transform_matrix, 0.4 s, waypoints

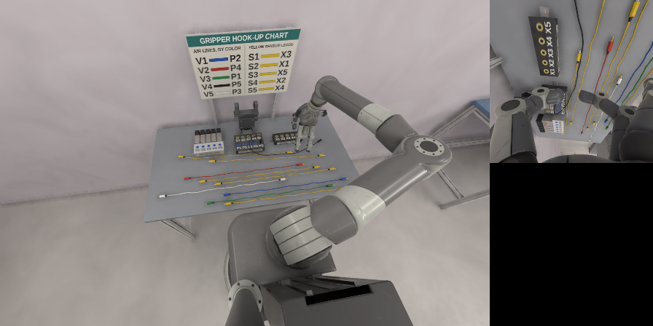R 594 -216 1035, 6 22 -97, -100 1 -6, 24, tips 0 -25 158, 30 124 157, 0 23 160, -30 120 161. Base. Camera 7 146 1763, 51 -8 -86, -15 -99 0
matrix: 0.007 -0.998 0.058 0.594 -0.976 0.005 0.219 -0.216 -0.219 -0.058 -0.974 1.035; gripper: 0.024; thumb: 0.000 -0.025 0.158; index: 0.030 0.124 0.157; middle: 0.000 0.023 0.160; ring: -0.030 0.120 0.161
base: 0.000 0.000 0.000

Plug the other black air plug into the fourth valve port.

matrix: 0.197 -0.978 0.075 0.610 -0.961 -0.207 -0.183 -0.298 0.195 -0.036 -0.980 1.020; gripper: 0.025; thumb: 0.000 -0.024 0.157; ring: -0.030 0.125 0.156
